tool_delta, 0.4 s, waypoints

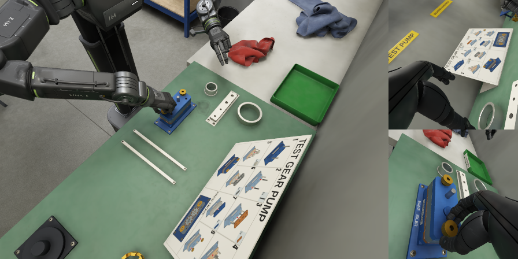R -85 598 397, 0 100 0, 92 0 40, 25, tips 13 20 104, 20 58 105, 5 57 106, -9 34 55, -18 32 50. L 127 524 574, 42 72 -55, 0 61 79, 80, tips 13 7 104, 20 -85 106, 5 -86 105, -9 -34 55, -19 -34 49. Base. Camera 690, 4 88 47, 100 -4 0

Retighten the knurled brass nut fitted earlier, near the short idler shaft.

R500500500500500501478t502522494i498486497m500491496r500500497l501500498 L500500500500500500499t500501500i500501500m500500500r500500500l500500500 B500500500
